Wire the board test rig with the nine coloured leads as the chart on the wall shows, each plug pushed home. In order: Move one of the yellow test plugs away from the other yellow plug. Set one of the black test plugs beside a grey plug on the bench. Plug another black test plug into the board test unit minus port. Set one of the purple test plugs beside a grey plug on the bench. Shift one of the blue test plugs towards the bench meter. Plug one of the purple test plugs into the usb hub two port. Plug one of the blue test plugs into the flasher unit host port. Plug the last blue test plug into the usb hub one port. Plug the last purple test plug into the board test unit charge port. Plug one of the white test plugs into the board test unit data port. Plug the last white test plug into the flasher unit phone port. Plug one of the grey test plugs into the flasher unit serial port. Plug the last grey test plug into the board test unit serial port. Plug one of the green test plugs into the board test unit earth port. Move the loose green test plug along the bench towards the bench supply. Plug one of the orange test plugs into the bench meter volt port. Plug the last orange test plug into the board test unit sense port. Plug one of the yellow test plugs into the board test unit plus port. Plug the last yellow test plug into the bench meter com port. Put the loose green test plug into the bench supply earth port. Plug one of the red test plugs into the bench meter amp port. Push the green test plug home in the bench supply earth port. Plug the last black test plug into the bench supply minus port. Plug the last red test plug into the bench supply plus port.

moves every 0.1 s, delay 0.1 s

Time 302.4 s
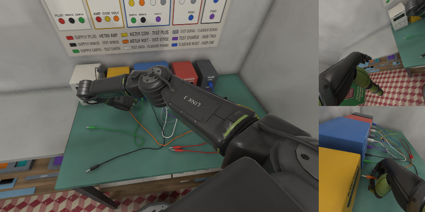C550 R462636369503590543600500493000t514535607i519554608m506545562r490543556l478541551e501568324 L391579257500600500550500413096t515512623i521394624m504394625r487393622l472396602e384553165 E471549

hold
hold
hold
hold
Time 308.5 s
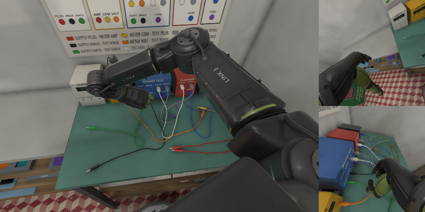C550 R484620357505590543599501486010t518529607i518565608m506543574r490540566l479539559e523547337 L391579257500600500550500413096t515512623i521394624m504394625r487393622l472396602e384553165 E471550

R558505487499506499500e545495507
R558506494500506500500e547498505
R559508498500507500500e548500502
R559509500500507499500e546500498
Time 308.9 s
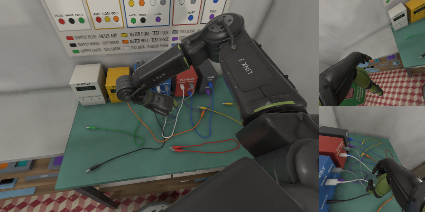C550 R509622352509590543597501478010t518529607i518565608m506543574r490540566l479539559e543543340 L391579257500600500550500413096t515512623i521394624m504394625r487393622l472396602e384553165 E471550

R558509501500506499500e550505495
R557508501500506500500
R556509501500506500500
R546515501500505499500
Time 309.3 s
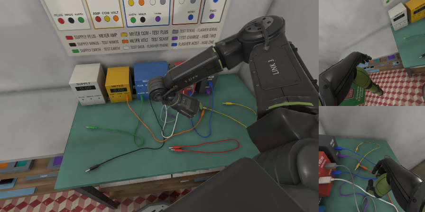C550 R534625353513590542595501468010t518529607i518565608m506543574r490540566l479539559e565544338 L391578257500600500550500413096t515512623i521394624m504394625r487393622l472396602e383553165 E471550

R533520500500503499500
R518519500500502500500
R506514500
R501508499
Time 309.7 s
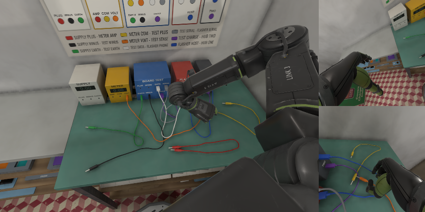C550 R549633353516590541593500463010t518529607i518565608m506543574r490540566l479539559e576548335 L391578257500600500550500413096t515512623i521394624m504394625r487393622l472396602e383553166 E471550

hold
hold
hold
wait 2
R500499499
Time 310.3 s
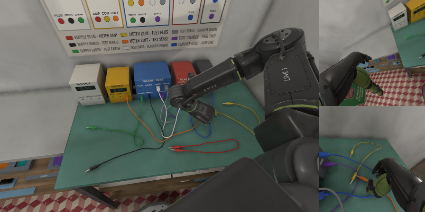C550 R549635353516590541593500463010t518529607i518565608m506543574r490540566l479539559e575549335 L391578257500600500550500413096t515512623i521394624m504394625r487393622l472396602e383553166 E471549

hold
R500499499
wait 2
R497500508500502500500
R494503516500503500500
R494507517500503500500
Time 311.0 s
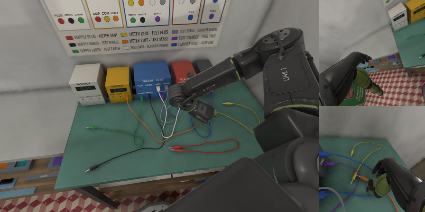C550 R548635355516590541593500462010t518529607i518565608m506543574r490540566l479539559e574549336 L391578257500600500550500413096t515512623i521394624m504394625r487393622l472396602e383553166 E471549

R496509514500503500500
R501509506e498510501 Le501500500
R506509498e505512498
R511506494
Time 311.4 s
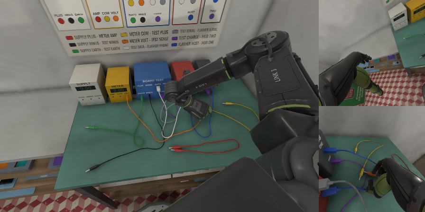C550 R547639360518590539591500458010t518529607i518565608m506543574r490540566l479539559e571552337 L391579257500600500550500413096t515512623i521394624m504394625r487393622l472396602e384553165 E471550

R512503494
R508504496
R503507498
R501508499
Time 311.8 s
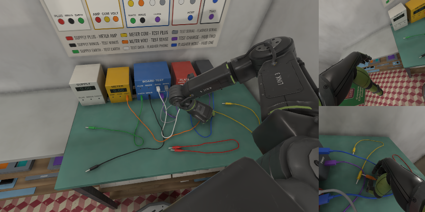C550 R550642358518590540591500459010t518529607i518565608m506543574r490540566l479539559e574554336 L391579257500600500550500413096t515512623i521394624m504394625r487393622l472396602e383553165 E471549

R501507499
hold
hold
R501500500t499505500i500495500
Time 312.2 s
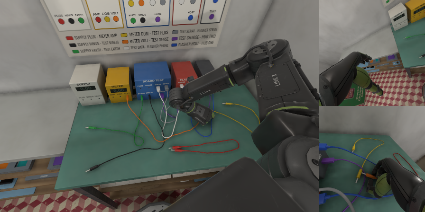C550 R551645358518590540591500458010t518529606i518564608m506543574r490540566l479539559e573556336 L391579257500600500550500413096t515512623i521394624m504394625r487393622l472396602e383553166 E471549

hold
Ri501495500
Ri501495500
Ri501495500
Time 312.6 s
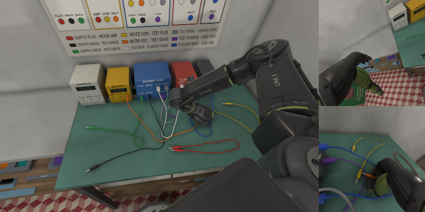C550 R551645359518590540591500458003t518534606i518560608m506543574r490540566l479539559e573556336 L391579257500600500550500413096t515512623i521394624m504394625r487393622l472396602e383553166 E471550

Rt500502500i500495500
R501500499t500502499i500496498
Rt501511494i502489493m500500498r500501498l500500498
Rt502519489i504482488m500500497r500500497
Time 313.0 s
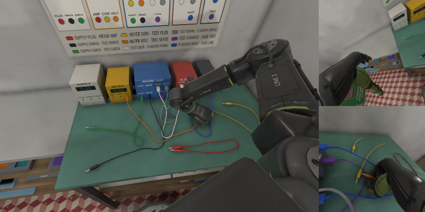C550 R551645358518590540591500458000t518534606i519556608m506543574r490540566l479539559e573556336 L391579257500600500550500413096t515512623i521394624m504394625r487393622l472396602e383553166 E471550

Rt502516491i503485490m500500497l501500497
Rt501511495i502489494m500500497r500500497
R500495500m500500497r500500497l501501498
R500489499t501509496i501490495m500500497l501500498
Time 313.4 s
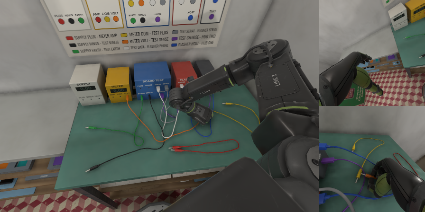C550 R551645358518590540591500458000t518535606i521555608m506543570r490540562l479539556e573556336 L391579257500600500550500413096t515512623i521394624m504394625r487393622l472396602e383553166 E471549

R495480494t501510495m500500497r500500497l500500498
R490473489m500500497l500500498
R489475490t502511494i501489494m500500497r500501497l500500498
R492482492t502513492i501487492m500500497l500501498
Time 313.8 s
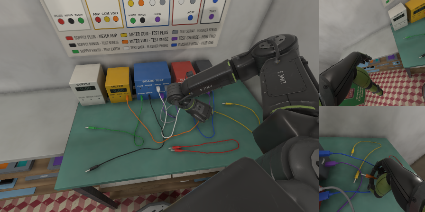C550 R548636356518590540591500459000t517535606i520555608m506543566r491540559l479540554e574552335 L391579257500600500550500413096t515512623i521394624m504394625r487393622l472396602e383553165 E471549

R496491495t502513493i502488492m500500497r499501498l500501498
Rt501510495i502490494m500501498
Rr499501499l500501499
Rm500501499
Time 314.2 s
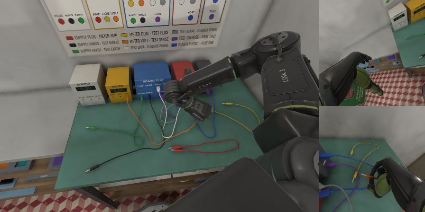C550 R546633354518590540591500458000t517535607i520555608m507544563r490541557l479541552e574551336 L391579257500600500550500413096t515512623i521394624m504394625r487393622l472396602e383553165 E471550

Rr500502499l500501499
R498498499500499499500
R487492495498497497500
R475484492496494493500
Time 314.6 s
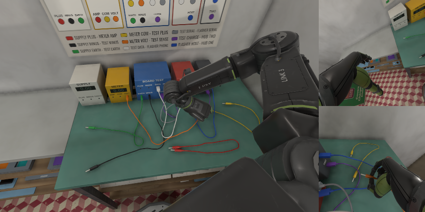C550 R545632354519590539591499459000t517535607i521555608m506545562r490543556l478542551e574551336 L391579257500600500550500413096t515512623i521394624m504394625r487393622l472396602e383553165 E471549

R462478490495491490500
R452475489494490487500e439487511
R447478493493489486500t502511494i500489493e426481506
R445482499494489486500e420480497
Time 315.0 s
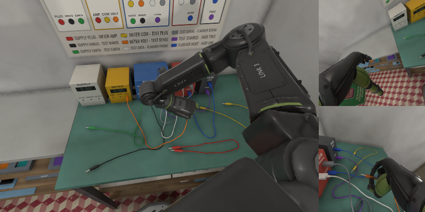C550 R527624349529589535594480473000t517535607i521555608m506545562r490543556l478542551e555548340 L391579257500600500550500413096t515512623i521394624m504394625r487393622l472396602e383553165 E471549

R445486504495489486500i500490494e420485488
R445489510496490486500e428499483
R448497517497490487500e435511479
R455506523497491489500t504512493i495491494e442518476
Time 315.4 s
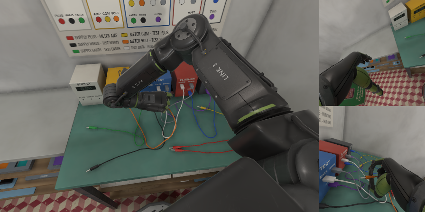C550 R503618353542584534590458490000t516536607i526553607m506545562r490543556l478542551e521542336 L391579257500600500550500413096t515512623i521394624m504394625r487393622l472396602e384553166 E471550

R470513527499494492500t505514492i496489493e458523479
R485517527500496496500t505516490i497487491e479529489 Le500499501
R496514521t505518489i500484489e494524496
R501510512t504520487i504483487e499517499
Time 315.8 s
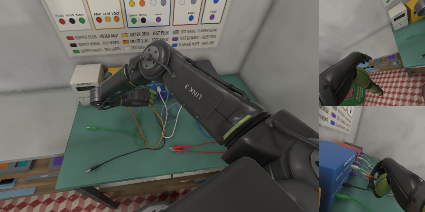C550 R491623363548580536586449498000t518536606i519554608m506545562r490543556l478542551e503552328 L392579257500600500550500413096t515512623i521394624m504394625r487393622l472396602e384553166 E471549

R502504506t503519488i504483488
Rt502514492i503487491m500501499r500501499
Rt502510495i502491494
hold
